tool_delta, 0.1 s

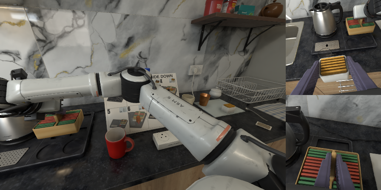R -358 256 392, -20 64 74, 97 0 26, 12. L -428 152 22, -22 64 74, 96 0 28, 64. Base. Head -46 24. Camera 406, 0 41 91, 100 0 0

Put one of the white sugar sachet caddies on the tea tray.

R506501508500500500489 L500500500500500500490
